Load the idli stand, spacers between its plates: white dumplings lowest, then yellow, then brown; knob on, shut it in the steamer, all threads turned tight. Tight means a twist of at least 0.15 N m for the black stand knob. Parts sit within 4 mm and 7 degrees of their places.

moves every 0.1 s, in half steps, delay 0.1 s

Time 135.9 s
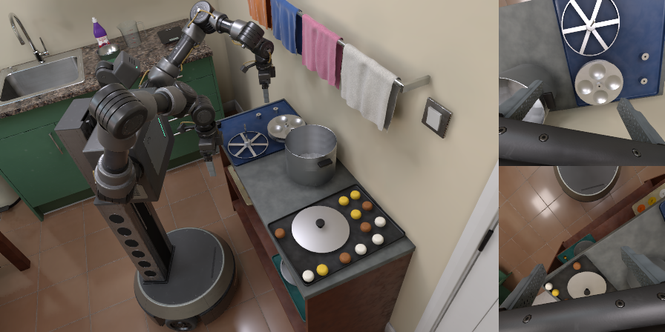C544 R445712474500600500503500600110e410616423 L491724589500600500503500600110e437645619

hold
L483500505500498500500
L457500515500494500500
L426498525500490500500
L404498534500486500500
L400500535500484500500e430506572
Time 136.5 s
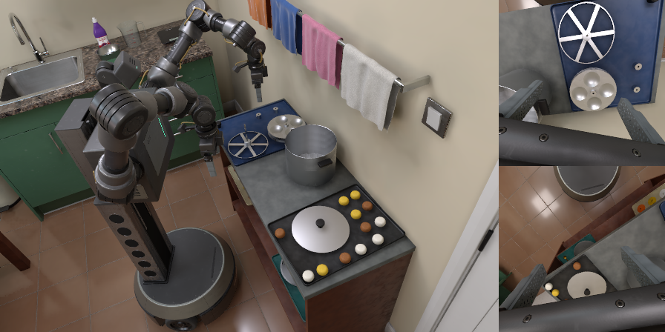C544 R445712474500600500503500600110e410616423 L481724593500600500497500600110e432645626

L407500531500486500500e435508562
L425500523501490502500e448508547
L446500516501492502500e462508533
L467500510
L487500504
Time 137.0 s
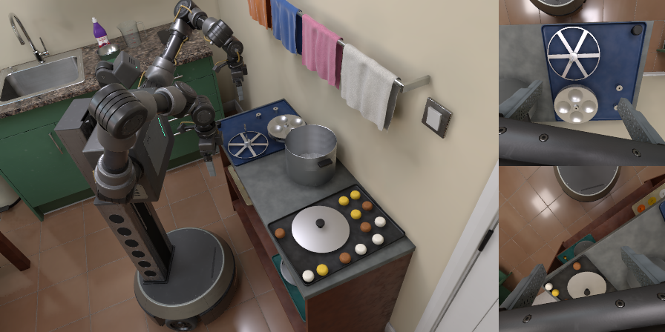C544 R445712474500600500503500600110e410616423 L461724599501600500487500599110e417648641

L496500501
hold
hold
B500500503
B500500511
B500500523
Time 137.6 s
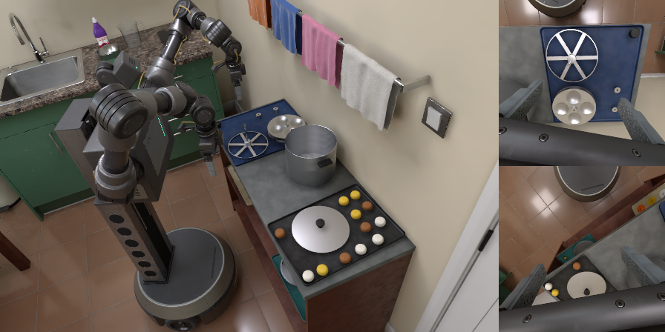C544 R445712475500600500502500600110e410616423 L460724600500600500487500599110e415648642

L499500502498498501500 B500500535
B500500545
B500500554
R499500502 L499500502 B500500562
B500500568
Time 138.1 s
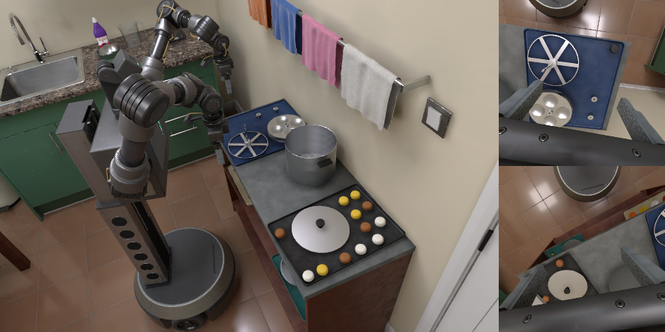C544 R449712490500600500486500599110e422616431 L443724616500600500470500595110e396648649

B500500572
B500500576
B500500577
R500498500 B500500577
L498498499 B500500574
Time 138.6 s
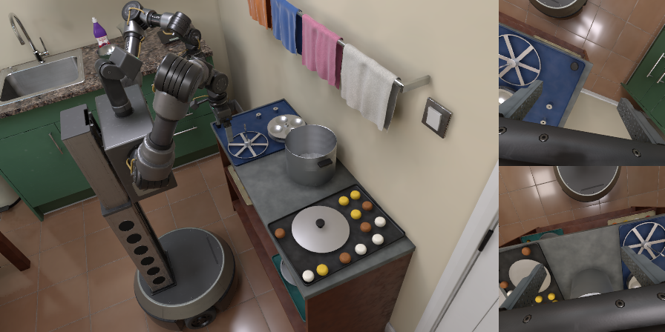C544 R451712518500600500459500591110e441616453 L410724637500600500444500583110e355648655

B500500571
B500500565
L502500499 B500500558
B500500549
B500500540
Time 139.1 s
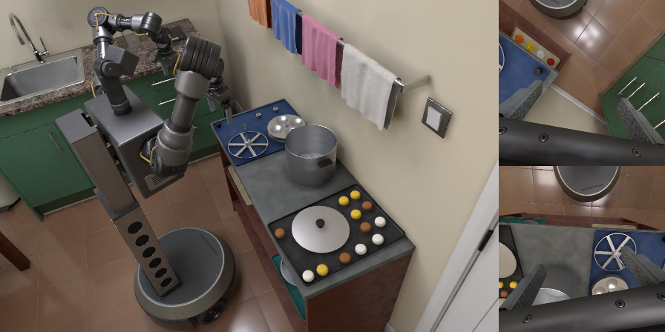C544 R446712541500600500437500578110e452616477 L376724647500600499425501567110e317648651

R501500498 B500500529
B500500519
R501500498 L503500497
L504500499
hold
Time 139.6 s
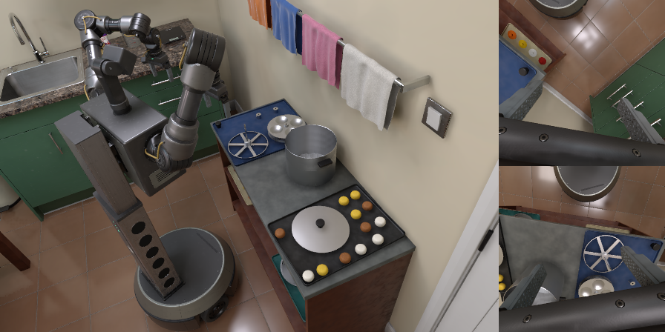C544 R443712548500600500431500573110e455616487 L365724648500600500420500560110e304648646

hold
hold
hold
R512510513499516502460e529518518
R528522525495532506460e558540539
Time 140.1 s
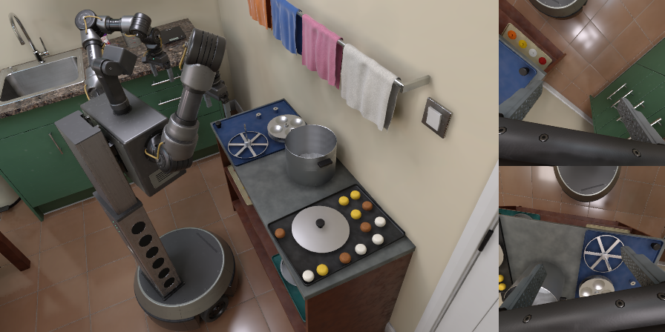C544 R443712548500600500432500574110e455616487 L366724648500600500420500561110e305648646

R545536538494548508460e568554550
R554544548493558511460
R556546552495564512467
R556544552496566514500
R555544550498566513500
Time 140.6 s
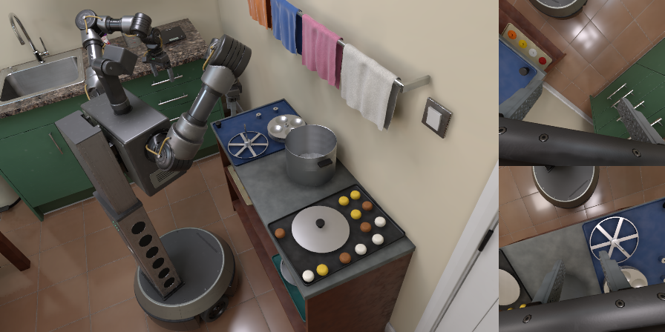C544 R456722560489599497475500597046e470629499 L366724648500600500420500561110e305648646

R557546550500566515500
R558546551504564513500
R556546552504564513500
R556544552505566511500
R556544552507566510500
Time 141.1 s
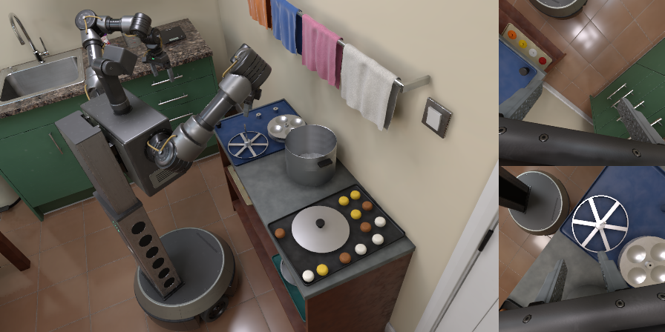C544 R471734573477597508534501594046e483645505 L366724648500600500420500561110e304648646

R556544552510566512500
R556546552510566512500e533556498
R556544552511564509500e529554498
R556544552512564507500
R556544554514566506500
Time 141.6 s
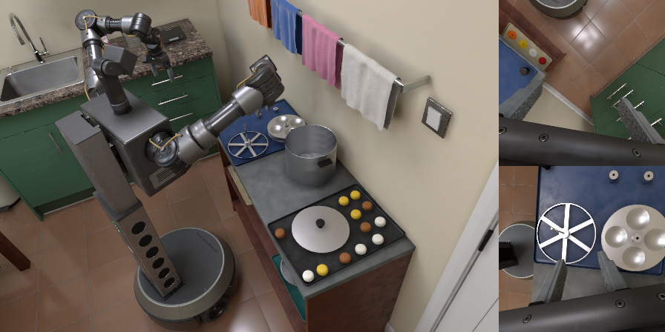C544 R487747588480593531585501553046e494664506 L366724648500600500420500561110e304649646

R556544554514566504500
R554542553515564502500
R554542553517566501500
R554542555516566499500
R552542553516562497500
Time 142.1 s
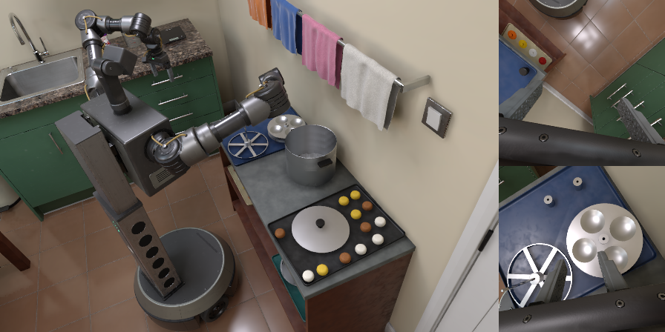C544 R501758600499588547600501501046e497676508 L366724648500600500420500561110e305648646

R546538547513556496500
R539532540511548496500
R527530527507532496500
R513528517505518496500
R506518506
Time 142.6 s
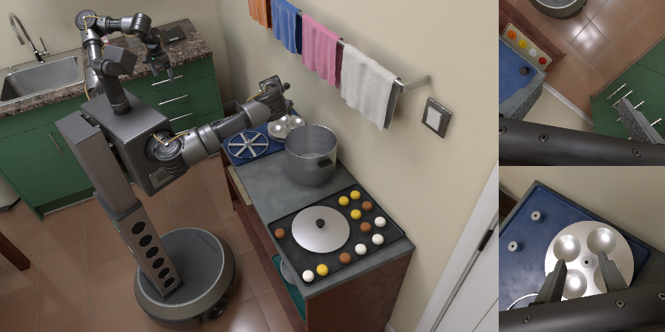C544 R511769611522583551592500460046e496689517 L366724648500600500420500561110e305648646

R501506502
hold
hold
hold
hold
R500520500e498506507
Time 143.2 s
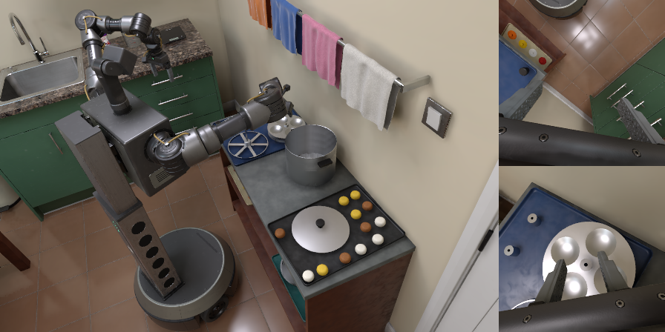C544 R511770611523583551591500459046e496689518 L366724648500600500420500561110e305648646

R501542502
R499554502
R501556502
R502548499
R500536500
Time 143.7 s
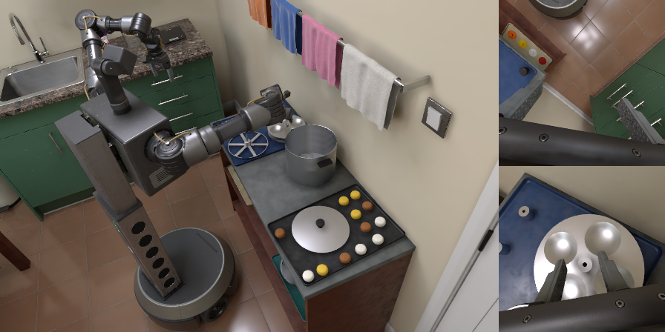C544 R511780611523583551591500459046e495695520 L366724648500600500420500561110e305648647

R500516500
hold
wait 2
R500500500
R500500500500500500460
R500500500500500500460
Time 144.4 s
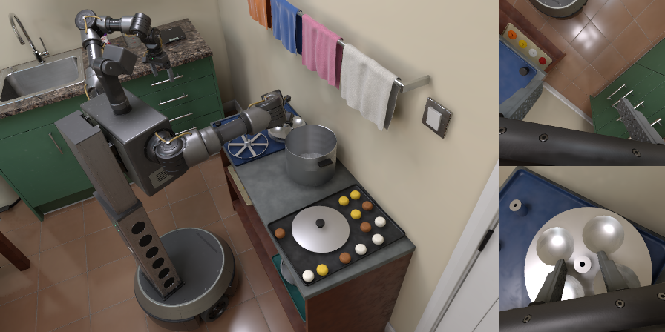C544 R511785611523583551591500459046e495699520 L366724648500600500420500561110e305648647

R500500500500500500460
R500500500500500500468
hold
hold
R498494499
R495470497
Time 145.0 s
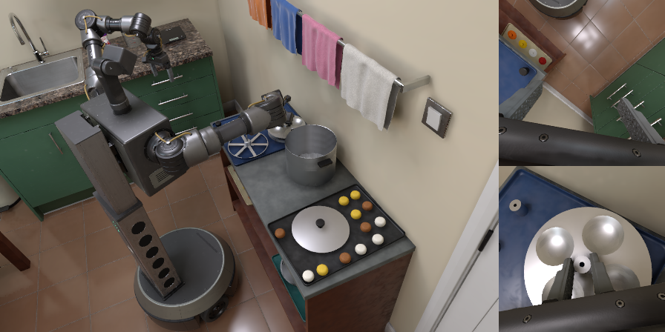C544 R511785611523583551591500459024e495699520 L366724648500600500420500561110e305648647

R491440497
R469412487
R445398477
R429392472e497416478
R419398466e490414482
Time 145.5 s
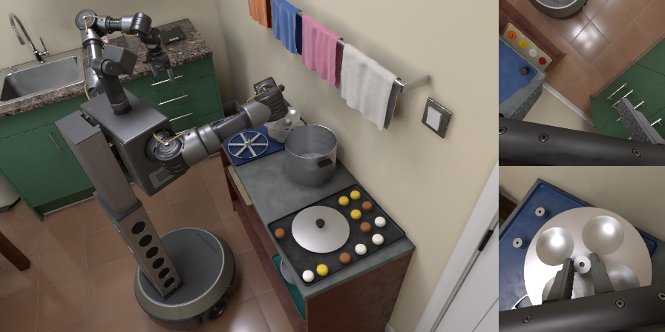C544 R503766608523583551591500459024e496687516 L366724648500600500420500561110e305648647

R405416462
R393444457
R384480454
R381506453e474474531
R397524458e472486540
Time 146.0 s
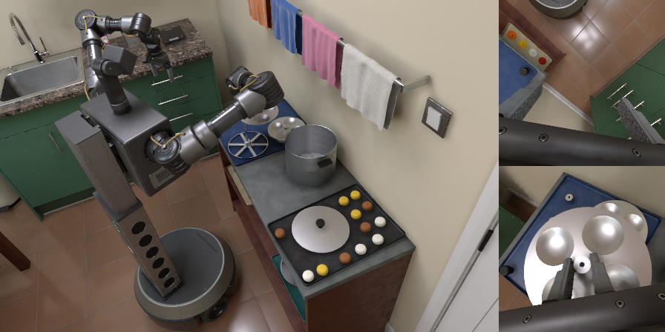C544 R476751597523583551591500459024e493671514 L366724648500600500420500561110e305648647

R421530468e475496541
R452538481
R481540493
R497526497
R499510498
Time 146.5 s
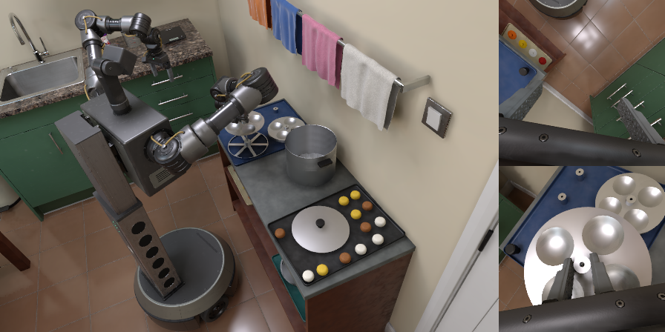C544 R462759592523583551591500459024e488671522 L366724648500600500420500561110e305648646

hold
hold
hold
hold
R500500500
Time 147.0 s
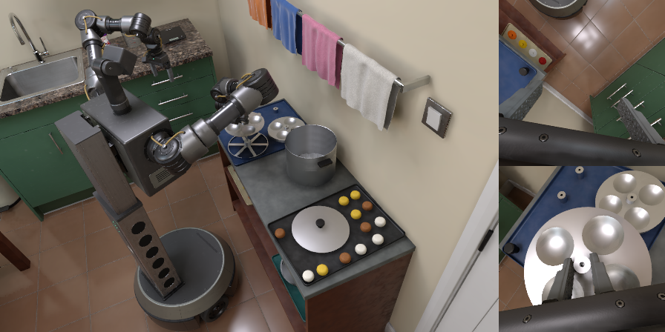C544 R462760592523583551591500459024e489673523 L366724648500600500420500561110e305648646

R500502500
R500506500
R500510500
R500512500
hold
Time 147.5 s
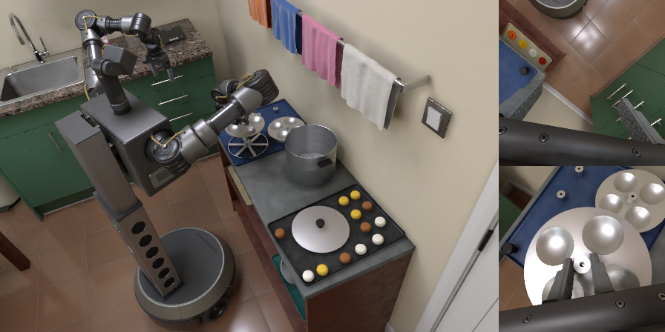C544 R462761592523583551591500459024e489674523 L366724648500600500420500561110e304648646

hold
hold
hold
R500532500
R500566500
R500588500
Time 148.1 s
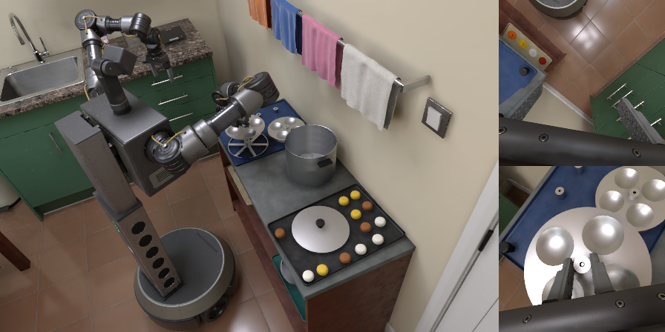C544 R462767592523583551591500459024e489676524 L366724648500600500420500561110e305648646

R499588498e506572513
R499576498e504562511
R499556498
R499530498
hold
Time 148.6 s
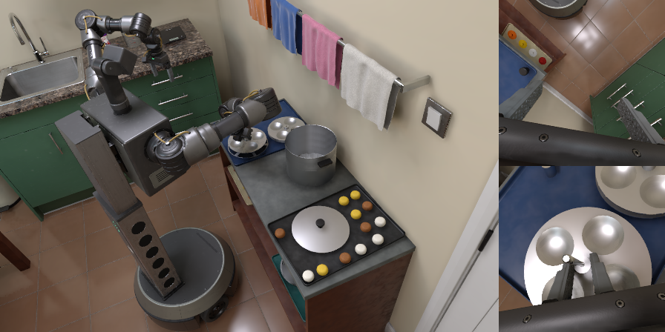C544 R462786592523583551591500459024e491694527 L366724648500600500420500561110e305648647

hold
R500500500500500500522
hold
hold
hold
hold
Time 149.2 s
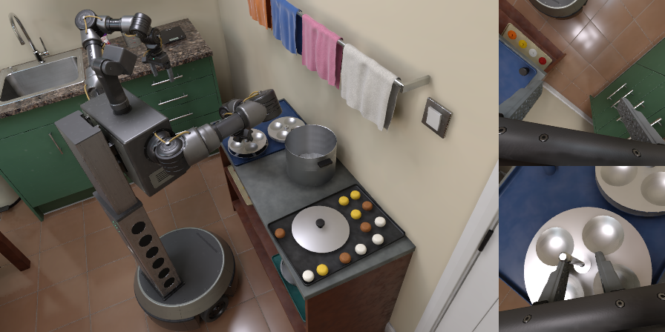C544 R462786592523583551591500459046e491695527 L366724648500600500420500561110e305648647

hold
R500494500
R500466500
R502434499
R503400495500502500500
R509384489500504500500e491396478
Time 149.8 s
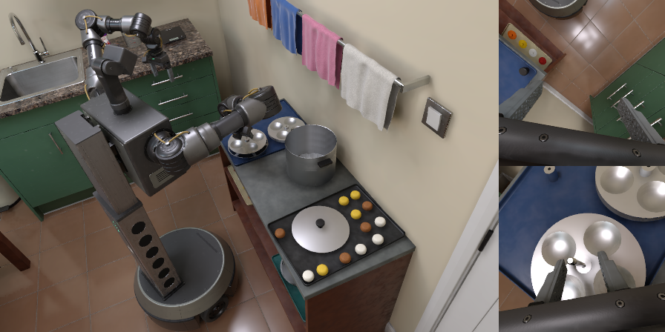C544 R462780592523583551591500459046e491690526 L366724648500600500420500561110e305648647

R527392471498508501500
R547414450498516501500
R570438428496522501500
R584456414496526501500
R593464407497530503500e527470398
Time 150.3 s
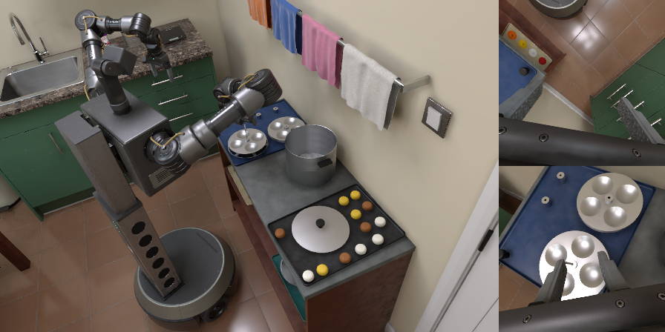C544 R471755582528583548587500450046e492668513 L366724648500600499420500561110e304649646

R592466405497532503500e524474394
R590470406496530501500e520482394
R592472403496530501500e517492390
R594478404498530501500e512502394
R596484404498532501500e510510395
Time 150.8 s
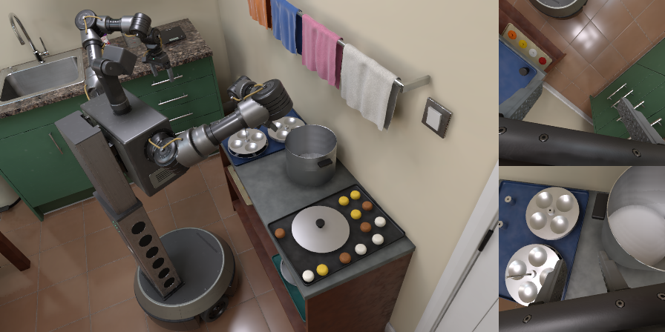C544 R495746557537585537570500429046e499663484 L366724648500600500420500561110e304648647

R596492402497532503500e505518400
R594496402497530503500e501522406
R594500402497530503500e497524413
R594500402499532502500e494526420
R594500404498532501500e493526429
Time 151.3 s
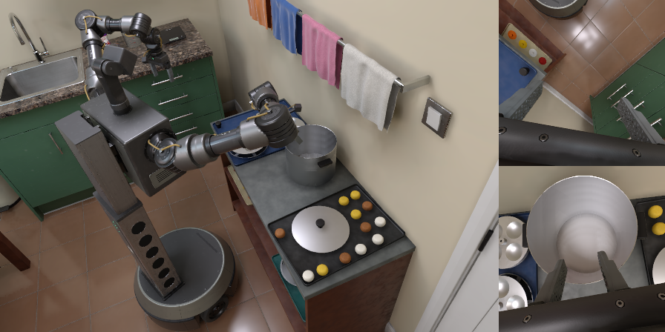C544 R521744531543587524547500412046e500668458 L366724648500600500420500561110e304649646

R594502404498530501500e491526438
R594508402499530502500
R592516405499530502500
R591532407499530502500
R588548411498530501500
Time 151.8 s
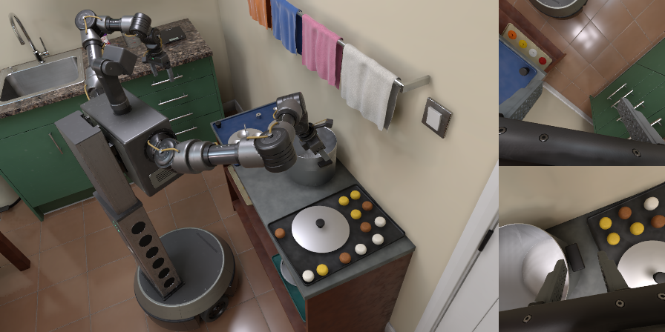C544 R545746506545588510521501402046e498676442 L366724648500600500420500561110e304648646

R584560414498528501500e503530489
R583566416498526501500e505536494
R583568416501526502500e509542503
R583568416501526502500e512548511
R582566421500526500500
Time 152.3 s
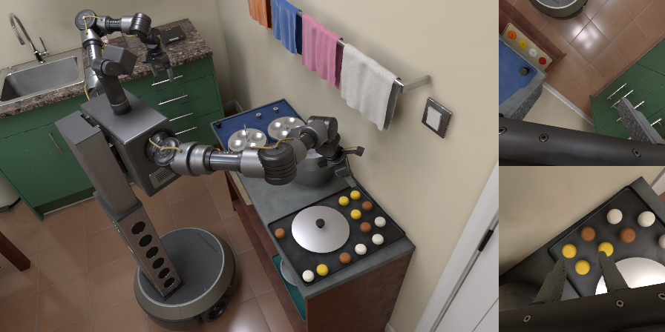C544 R567762482544590498496500400046e499686439 L366724648500600500420500561110e304649646

R580568421500526500500
R573560430500524500500
R560550444500518500500
R541542464500512500500
R524538482
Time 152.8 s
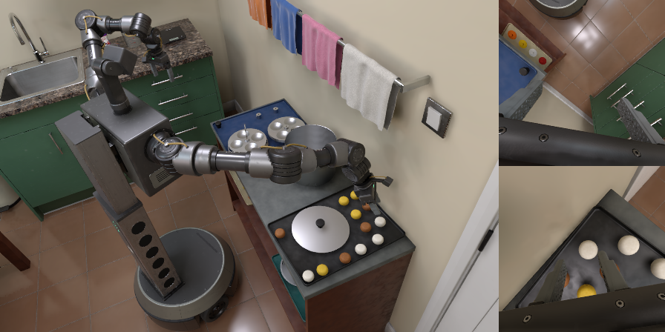C544 R587778462541591489474500403046e503696449 L366724648500600500420500561110e304648647

R510524497499502498500
hold
hold
hold
hold
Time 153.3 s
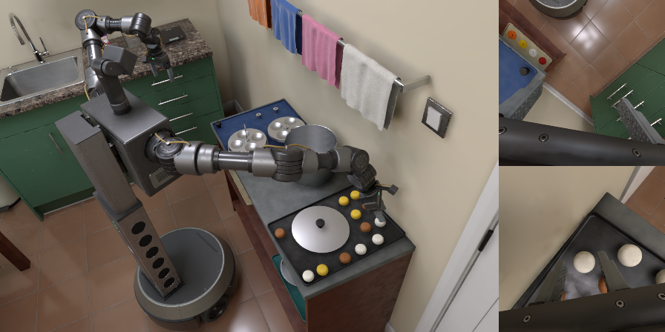C544 R590783460541591488471500404046e505700454 L366724648500600500420500561110e305648647

hold
hold
R501500502
hold
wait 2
R500526500
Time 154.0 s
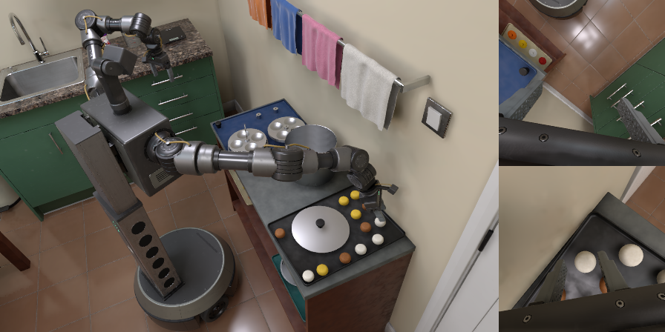C544 R590783460541591488472500404046e505701454 L366724648500600500420500561110e305648647

R500550500
R500556500
R499544498
R500526500
hold
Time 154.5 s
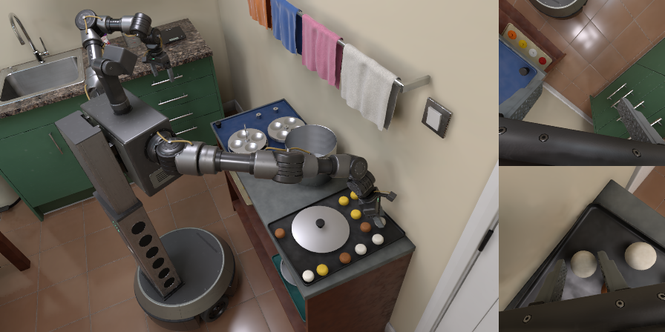C544 R590794460541591488471500404046e505708458 L366724648500600500420500561110e305648647

hold
hold
hold
hold
R499498498
hold
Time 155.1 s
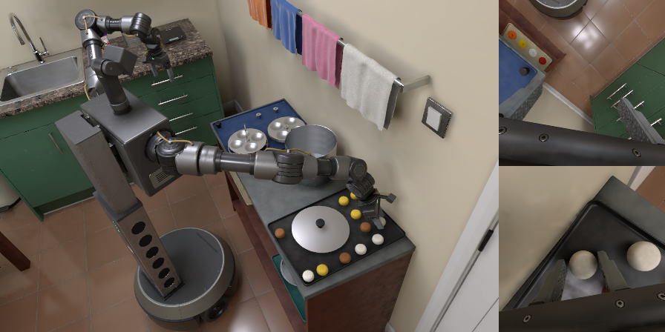C544 R590794460541591488472500404046e505708458 L366724648500600500420500561110e305648647

hold
hold
R500500500500500500486
hold
hold
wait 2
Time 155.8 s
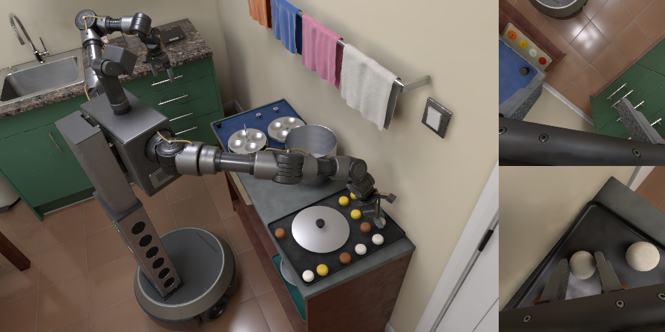C544 R590794460541591488472500404037e505708458 L366724648500600500420500561110e305648647

hold
R498486501
R496462501
R480442508500492500500
R451438523500480500500
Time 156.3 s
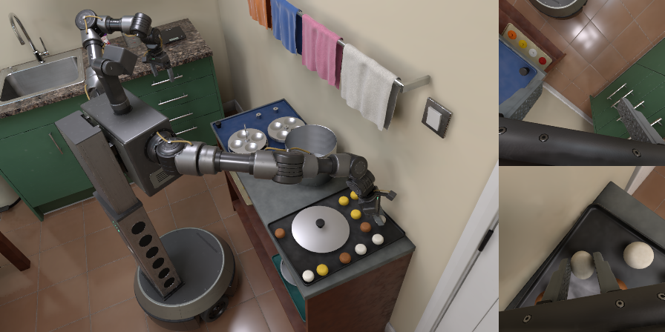C544 R589789460541591488472500404034e505705456 L366724648500600500420500561110e305648647

R424436538500468500500
R408436549500462500500
R400434558501458502500e462470417
R402436561501456502500e465478433
R402436563501456502500
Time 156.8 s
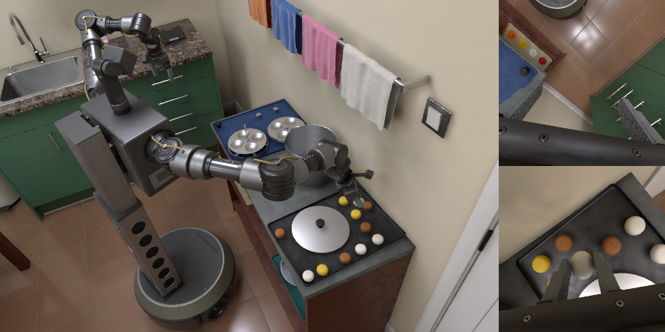C544 R565770474543590503507500400034e495693429 L366724648500600500420500561110e305648646

R403436565501454502500
R405436567501454502500
R406436570499454502500
R408438576499454502500
R407442581501452502500
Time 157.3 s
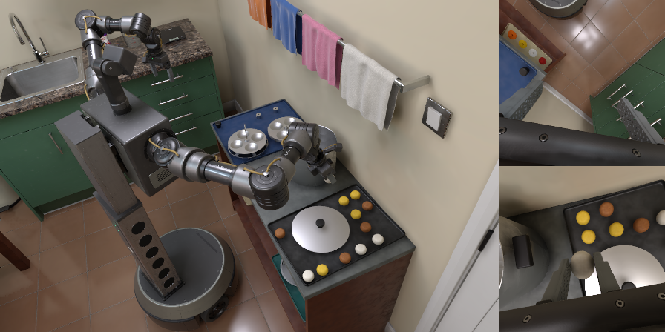C544 R543755489539590518543500410034e491691423 L366724648500600500420500561110e305648647

R409450584501452502500e508470519
R408460591501450502500e512460532
R410474594501448502500
R411488598499446502500
R414496603499446502500
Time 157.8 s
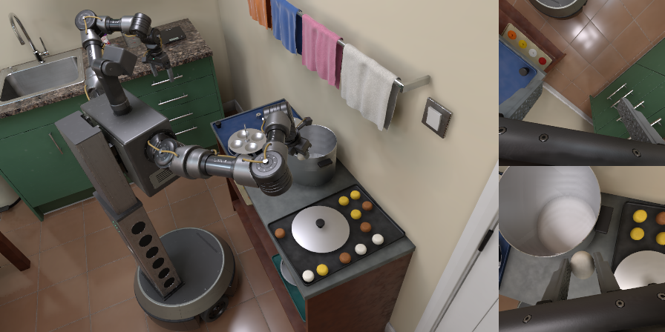C544 R519744512527590533578499437034e493684428 L366724648500600500420500561110e305649646

R418498607501446502500
R419502611501446502500
R423502611501448502500e525472595
R426508615501448502500e521474604
R431520615501448502500e519486611
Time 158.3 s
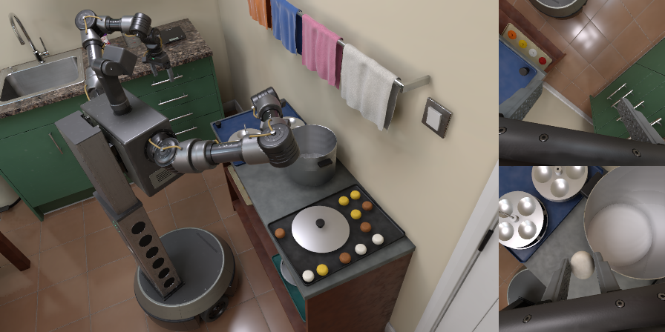C544 R499744540509591541598499480034e500676449 L366724648500600500420500561110e305648646

R436538614501448502500e518506614
R444554611501452502500e515520617
R449566608501456502500e509534619
R453572606501456502500e501542621
R457574605502458501500e493540615
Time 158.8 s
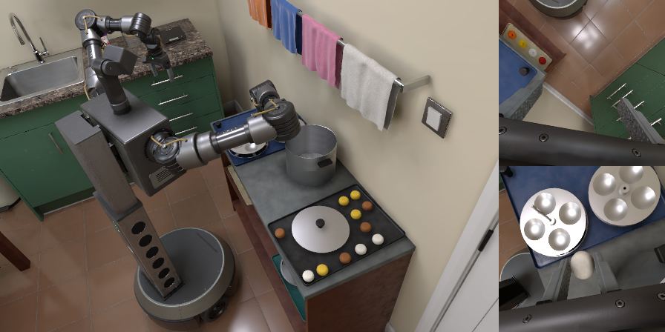C544 R484757568490591540597500524034e504678479 L366724648500600500420500561110e305648647

R459574605502458501500e484542618
R465568597502462499500
R470562587500468500500
R476552566500476500500
R485546540502484499500
